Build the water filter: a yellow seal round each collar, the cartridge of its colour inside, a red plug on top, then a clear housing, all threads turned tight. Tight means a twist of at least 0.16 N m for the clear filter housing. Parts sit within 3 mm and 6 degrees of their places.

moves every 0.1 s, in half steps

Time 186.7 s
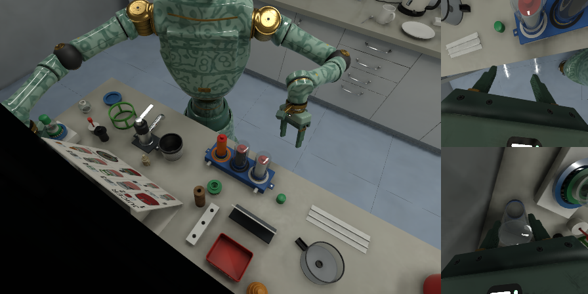C556 R338704382500600500493500600057e361644450 L568684385507594468453532583072e615646453

R502476504498496500500
R508454508498490500500
R525438519496480500500
R543434533494468500500
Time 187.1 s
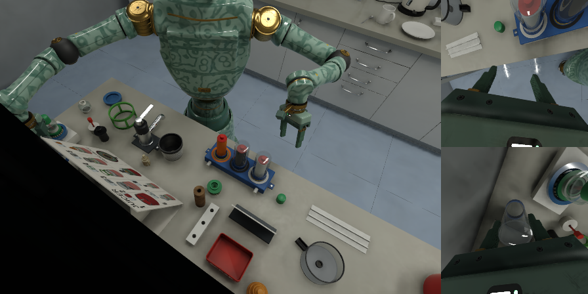C556 R342694384499600498482502598057e357641454 L568685385507594468453532583072e615646453

R555432541494464500500
R561432542496462500500
R567434542496462500500
R573434540496462500500
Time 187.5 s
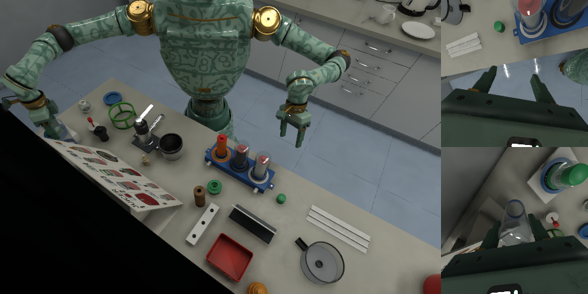C556 R355680393499600493456506589057e351636466 L568685385507594468453532583072e615646453

R577436538496462502500
R583438534498462502500
R589444528498462502500
R593450519498460502500
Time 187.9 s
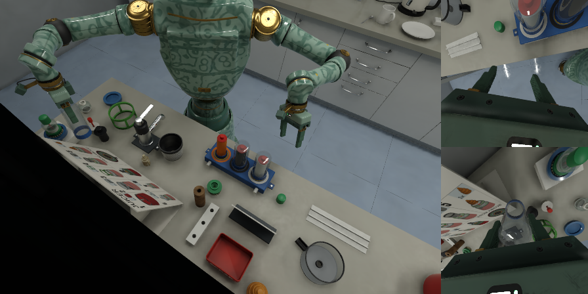C556 R373668399499600490432507573057e350632470 L568684385507594468453532583072e615646453

R598458509498460502500e509486470
R602466501498462504500
R604476493498462504500
R606484485500462504500
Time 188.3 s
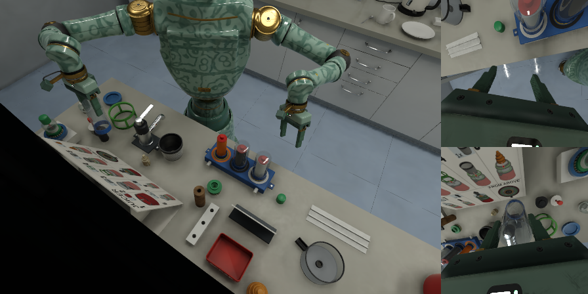C556 R394661398499599489414505551057e353630461 L568685385507594468453532583072e615646453

R605490479500462504500
R605494475500462504500
R605498475500462504500
R607500475500462504500
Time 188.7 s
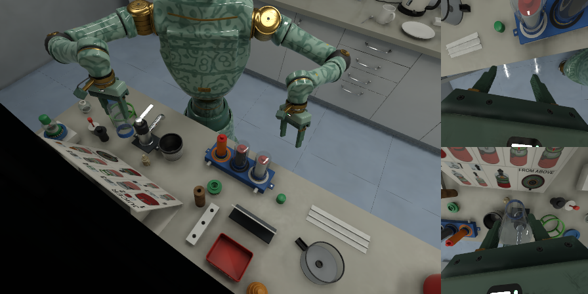C556 R416661393499599489403502525057e363629444 L568684385508594468453532582072e615646453

R607500477498462504500
R608500481500462502500
R608498485500462502500
R610496487502464504500
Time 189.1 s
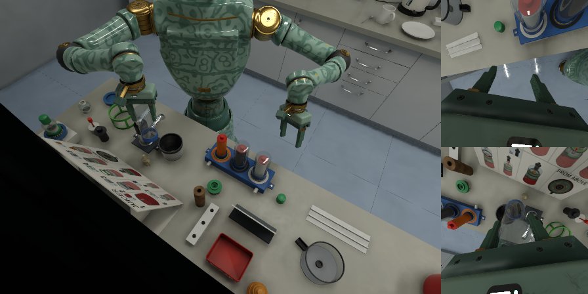C556 R440661388499599490400499497057e379629429 L568684385508594468453532582072e615646453

R610494493502464504500
R610492499502462502500e591500452
R610490503502462502500e593502459
R610488505502464502500e597494465
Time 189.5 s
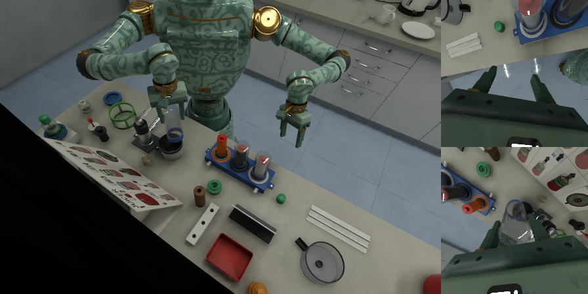C556 R463659388499600492405497470057e398628418 L568684385508594468453532582072e615646453

R610486509502464502500e591478476
R608488511504462500500e594478481
R606488513504462500500e600488487
R604490515506464500500e602498493
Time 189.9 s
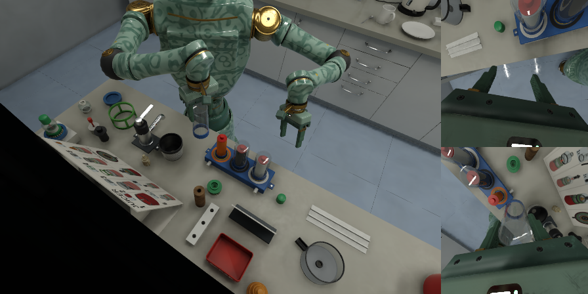C556 R484657389499600495415497447057e420624414 L568684385508594468453532582072e615646453

R597494517506466500500
R584500516504470500500
R560508512502476498500e556498506
R540512509502482498500
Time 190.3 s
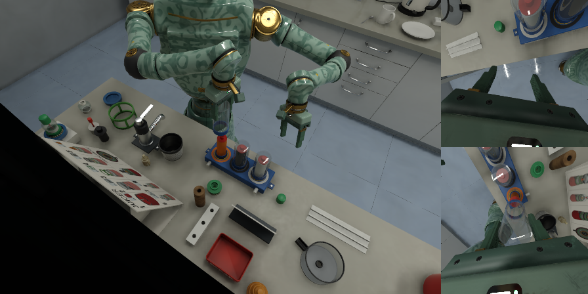C556 R502657393499600499429499430057e437623415 L568684385507594468453532582072e615646453

R518508504502490498500
hold
R500500500
hold
hold
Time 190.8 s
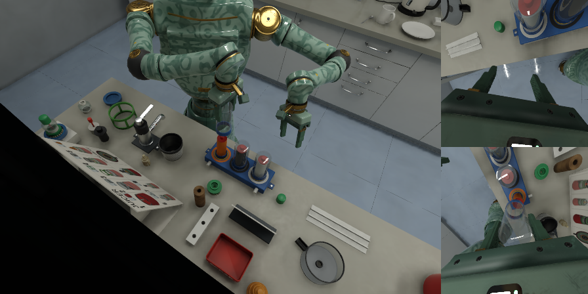C556 R505659393500600500432500426057e440624415 L568685385507594468453532583072e615646453

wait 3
R498498500
R498496500
hold
hold
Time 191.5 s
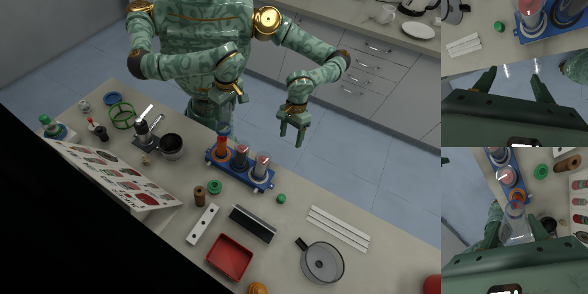C556 R504658393500600500432500426057e440624415 L568685385507594468453532583072e615646453

hold
R492506490
R485514480
R490528482
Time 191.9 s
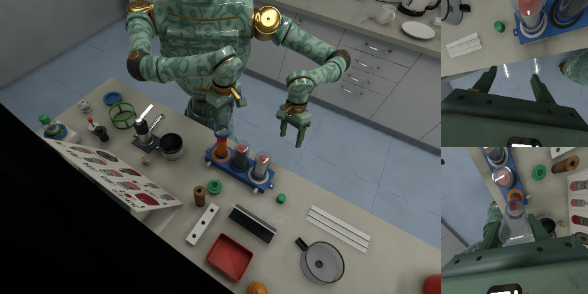C556 R503660391500600500432500426057e439626415 L568684385507594468453532582072e615646453

R496542494
R500556500
R500564500
R500566500
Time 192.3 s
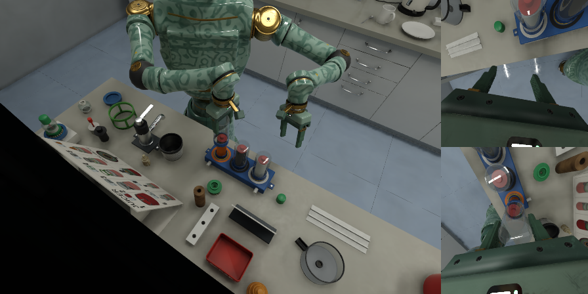C556 R503673390500600501432500426057e438635415 L568685385507594468453532583072e615646453

R500562500
R500554500498500500500
R498544500
R498530502
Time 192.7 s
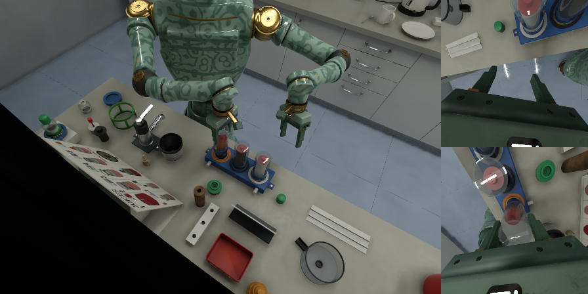C556 R503684390500600500432500427057e438644416 L568685385507594468453532583072e615646453

R500518502
R500508502
hold
R500498500
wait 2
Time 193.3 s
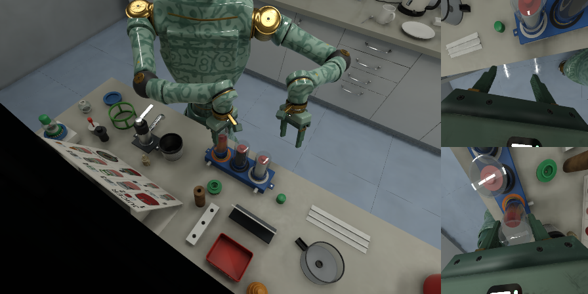C556 R503686390500600500432500427057e438646417 L568685385507594468453532583072e615646453

hold
R500500504
R502504506
R504508506
R504508504
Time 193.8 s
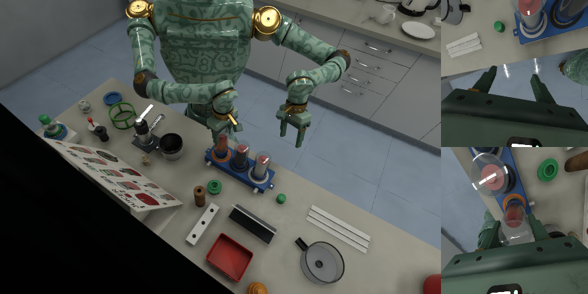C556 R503687390500600500432500426057e438647417 L568685385507594468453532583072e615646453

R502510502
R500510502
R498510502
R498510500
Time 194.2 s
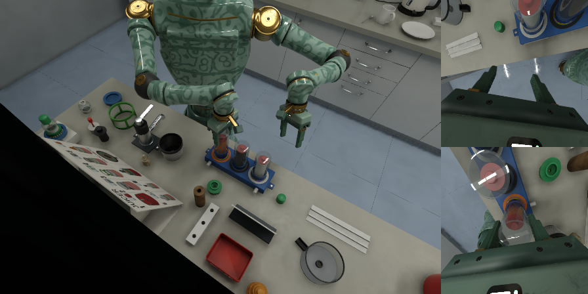C556 R503690391500600500432500426057e438649417 L568685385507594468453532583072e615646453

R500510500
R500510502
R500510502
R500510500
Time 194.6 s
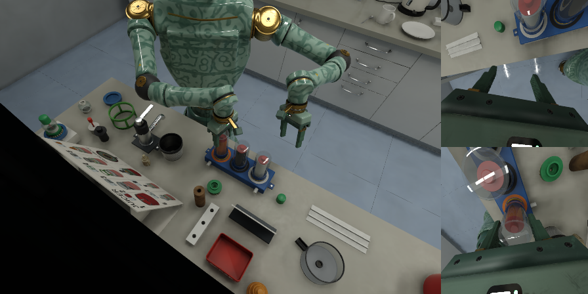C556 R503692391500600500432500427057e438650418 L568685385507594468453532583072e615646453

R500510500e504514504
R498498502e498500500
R498498500
hold
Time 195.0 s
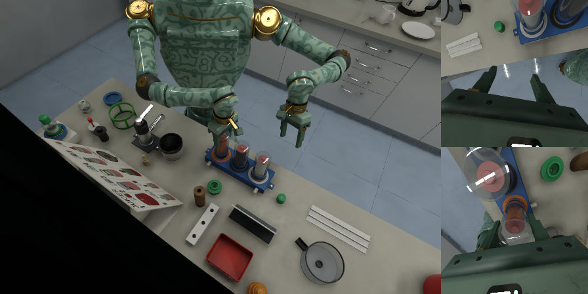C556 R504692391500600500432500426057e439650418 L568685385507594468453532583072e615646453

hold
hold
hold
R496498500500544498500
R496498500502590498500
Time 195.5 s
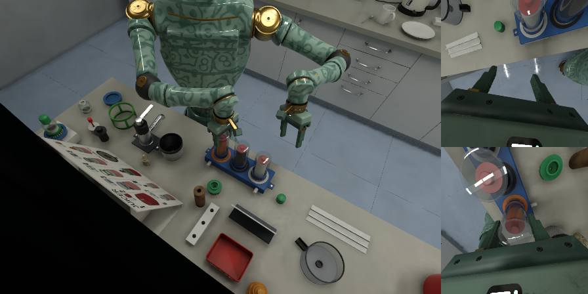C556 R504692391500600500424500435057e438649418 L568685385507594468453531583072e615646453

R498498500502608498500
R498498500502608498500
R500498502502608498500
R502498502502606498500
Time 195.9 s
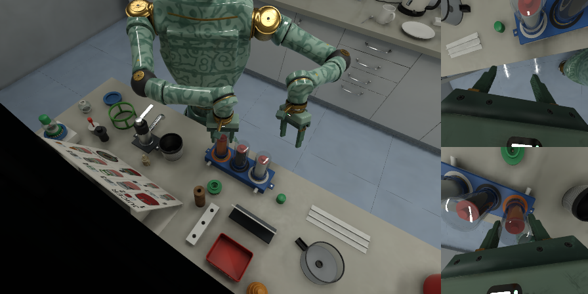C556 R503693391499600499400499509057e436644416 L568684385507594468453532583072e615646453

R502498500502608496500
R504498500502608496500
R506498500502608496500
R508498498502608496500
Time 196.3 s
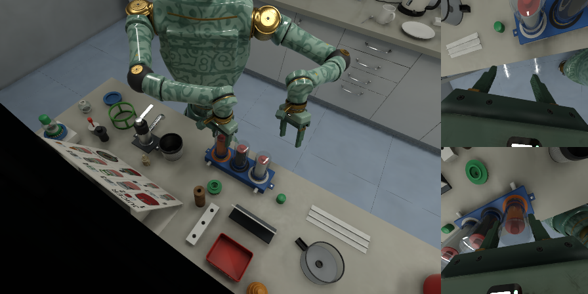C556 R502693391498600500437499578057e436638415 L568684385508594468453532583072e615646453

R508496498502608496500
R510496496500608494500
R510496494500608496500
R510496492500608496500
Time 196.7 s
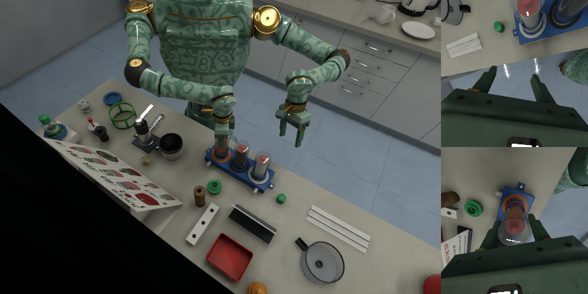C556 R502693392498600500512500599057e435632414 L567684385508594468453532582072e615646453

R510496490500608496500
R510496490500608496500
R510496488500610496500
R510496486500608496500
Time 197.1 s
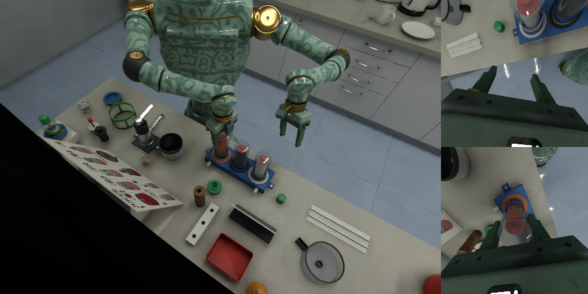C556 R502693393498600500579501561057e436626414 L568684386508594468453532582072e615646453

R510496484500608496500
R508496484500610494500
R508496484500610494500
R506496482500610496500
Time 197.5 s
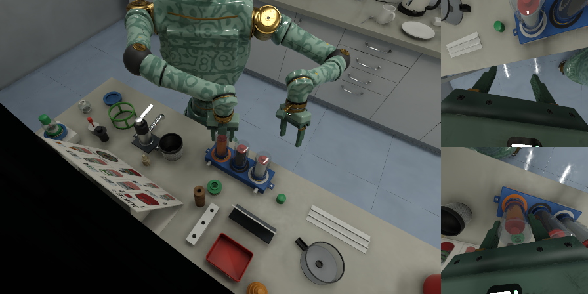C556 R503693393498600501599502485057e438620415 L568684386508594468453532582072e615646453

R506496482500608494500
R504496482500608494500
R504496482498608494500
R502494484498600494500
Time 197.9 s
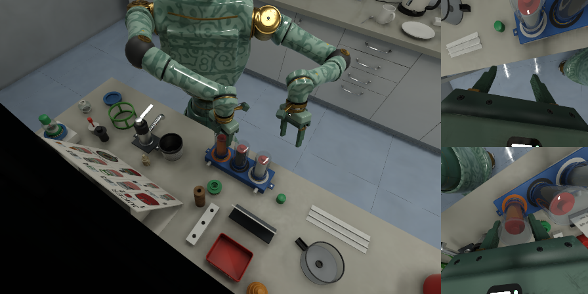C556 R503693393498600501566502425056e441614416 L568684386507594468453532582072e615646453

R502494484498564494500
R502494484496524496500
hold
R500494486496500496500
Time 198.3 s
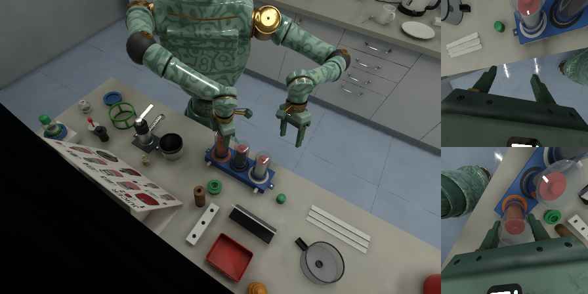C556 R503694393499600502533502406056e442612417 L568684385507594468453532582072e615646453

hold
hold
R498494492
R498496498496500496513
hold
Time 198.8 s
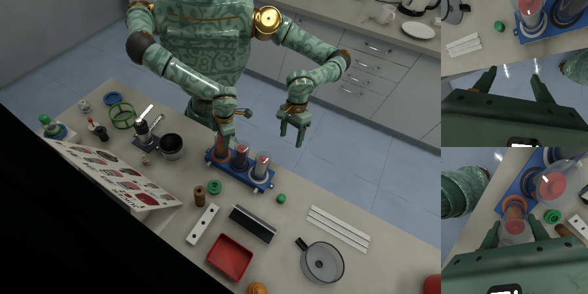C556 R503694393499600502533502405056e441611417 L568684385507594468453532582072e615646453

R498496500
R500498502498498498500
R502498502500490500500
R500498502500456500500
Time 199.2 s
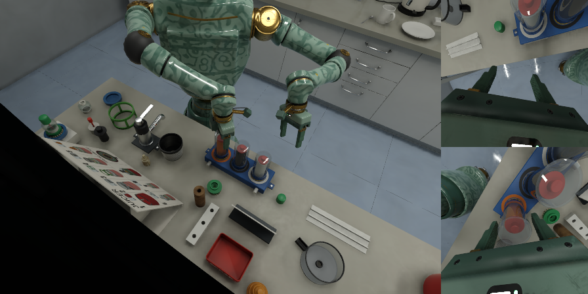C556 R503693392500600500535500406069e441611417 L568685385507594468453532583072e615646453

R500500502498418500500
R498500500498398502500
R498500500498394502500
R498500502498394502500
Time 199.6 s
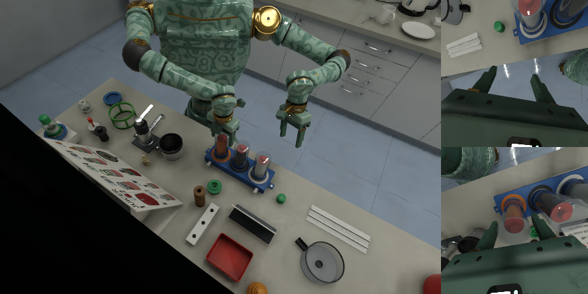C556 R503693392500600500586500449069e438617415 L568685385507594468453532583072e615646453

R500500504498394502500
R500500502498394502500
R500500500498394502500
R498500502498394500500
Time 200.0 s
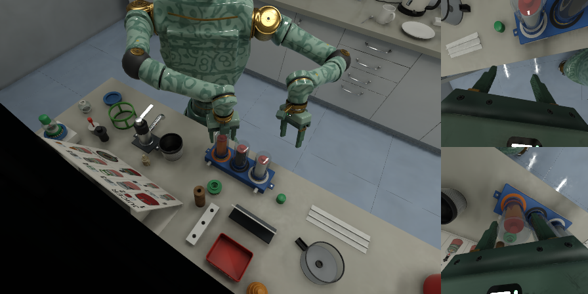C556 R503693392500600500596500526069e436624414 L568685385507594468453532583072e615646453

R498500502498396500500
R500500502498396502500
R500500502498394502500
R500500502498394502500
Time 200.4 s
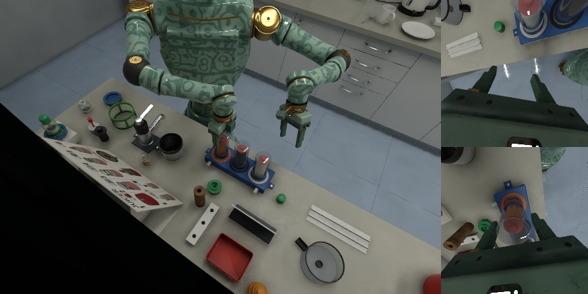C556 R503693392500600500558500581069e435631414 L568684385507594468453532583072e615646453

R500500502498394502500
R500500500500394500500
R500500502500394500500
R498498502498394500500
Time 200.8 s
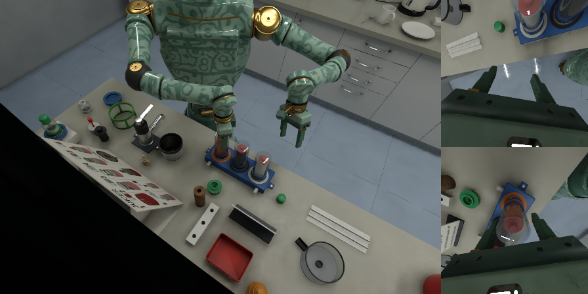C556 R503693392500600501474500597069e435637415 L568685385507594468453532583072e615646453

R498498502496394500500
R500500502498396502500
R500500502498394502500
R500500502498394500500
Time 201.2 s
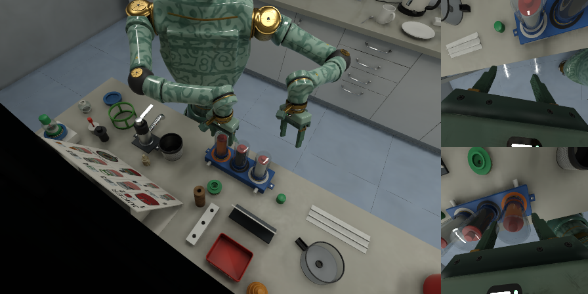C556 R503693392500600500418500558069e435642416 L568684385507594468453532583072e615646453

R500500502498394500500
R500500502498394500500
R500500502498394500500
R500500502498394500500
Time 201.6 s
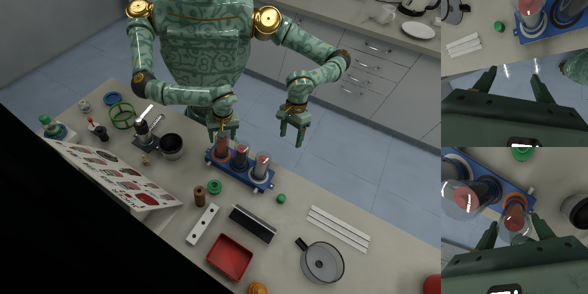C556 R503693393500600500401500483069e436647417 L568684385507594468453532583072e615646453

R498498500498396500500
R498500502500394500500
R500500502500392500500e512530510
R500500502498394500500
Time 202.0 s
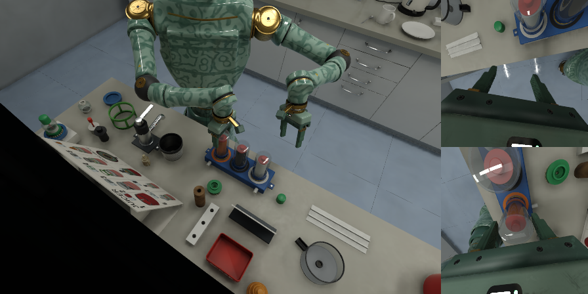C556 R503693392500600501451501413069e438653419 L568685385507594468453532583072e615646453

R500500502498394500500
R498500502498394500500
R498500502498402500500
R500500500500438500500
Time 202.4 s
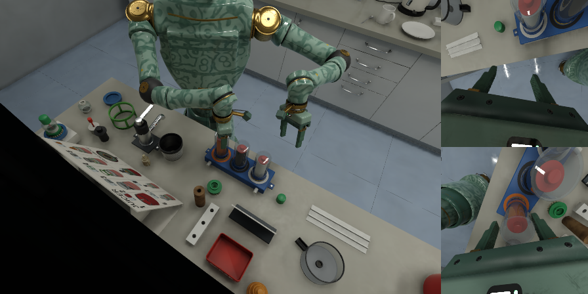C556 R503693393500600500525500403069e440657421 L568684385507594468453532582072e615646453

R502498500500478500500
hold
hold
R498500502500500500500
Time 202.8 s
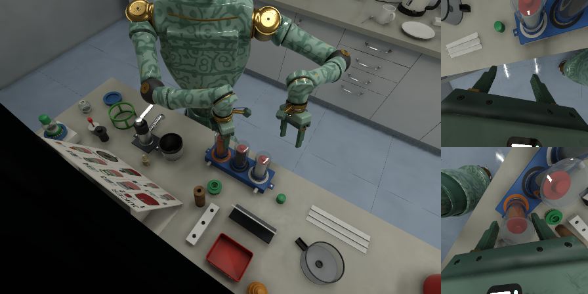C556 R503693393500600500535500406069e441658421 L568684385507594468453532582072e615646453

R498500500500500500479
hold
hold
hold
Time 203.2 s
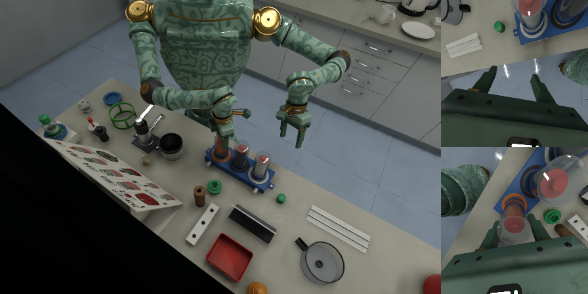C556 R503693391500600500534500406057e441658421 L568685385507595468453531583072e615646453

hold
hold
R500498510502542500500e496496498
R500498508502586500500e490486494
R500498508502606500500e488478490
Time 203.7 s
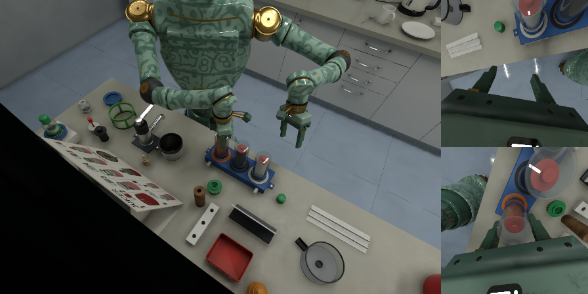C556 R503693391500600500505500400057e440657420 L568685385507595468453531583072e615646453

R500498508502608500500
R500498506502608500500
R500498506502608500500
R500498506502608498500
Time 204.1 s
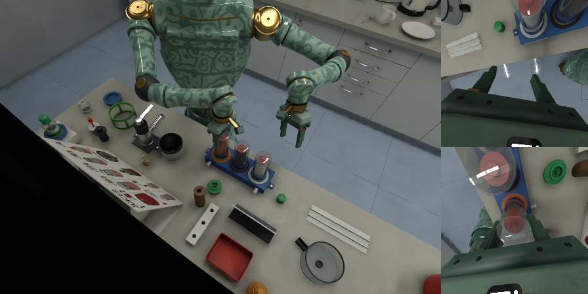C556 R503693392499600499433499426057e437651418 L568685385507595468453531583072e615646453

R500498504502608498500
R500498504504608498500
R500498504502608498500
R500498504502606496500e492482494
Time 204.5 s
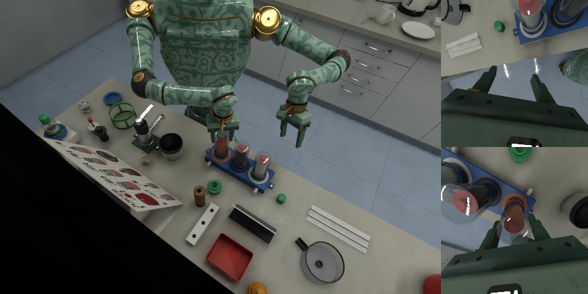C556 R503694392499600499401499486057e436645416 L568685385507594468453532583072e615646453

R498496502502608496500
R498496502502608496500
R498496502502608496500
R498496502502608496500
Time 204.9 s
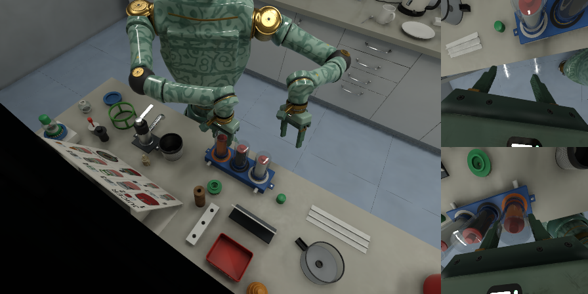C556 R503694392498600500426499567057e436640415 L568685385507595468453531583072e615646453

R498496502500608494500
R498496502500608496500
R496496502500608496500
R496496502500608496500
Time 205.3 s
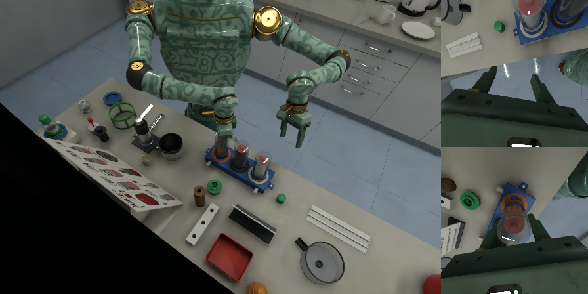C556 R503694392499600500496500600057e435634414 L568685385507595468453531583072e615646453

R496496502500606496500
R496496502500608496500
R496496504500608498500
R498496504500608498500
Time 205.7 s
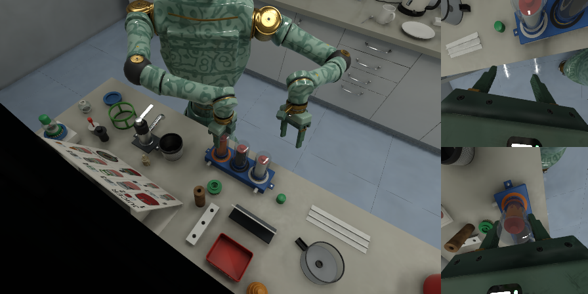C556 R503694392499600500568501573057e436628414 L568685385507595468453531583072e615646453

R498496504500608496500
R498496504500608496500
R498494504502608496500
R500494504502608496500
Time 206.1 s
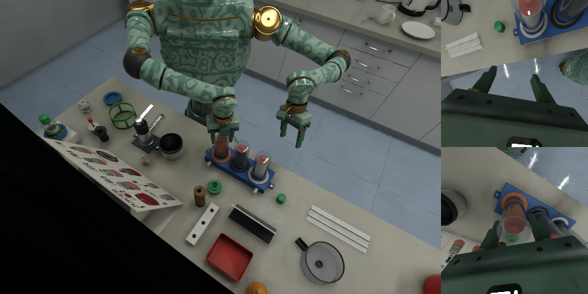C556 R503694392498600500600502504057e437622415 L568685385507595468453531583072e615646453

R500494504500608494500
R502494504500606494500
R502494504500606494500
R504494502500608494500
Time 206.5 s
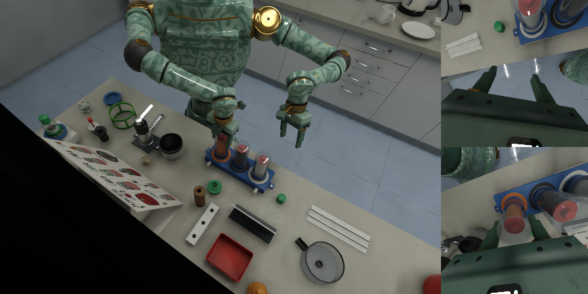C556 R502694392498600501573502432057e439616416 L568685385507595468453531583072e615646453

R504494502498600494500
R504494502498564494500
R504494500498526494500
hold
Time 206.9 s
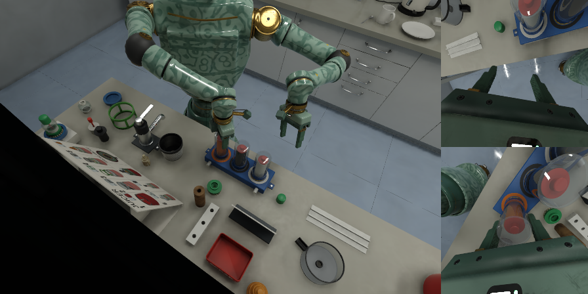C556 R502694392498600501534502406057e441612417 L568685385507594468453532583072e615646453

hold
R504494500496500496512
hold
hold
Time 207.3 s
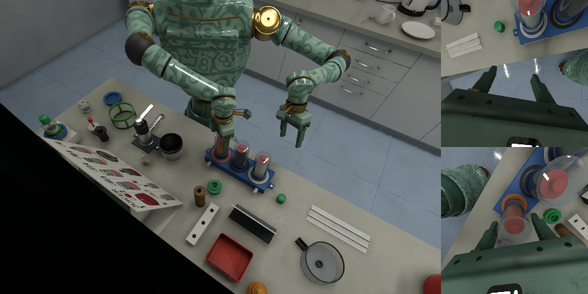C556 R502694392498600501533502406069e441612417 L568685385507594468453532583072e615646453

hold
R500498500500494498500
R500498502500462500500
R500500502498426500500
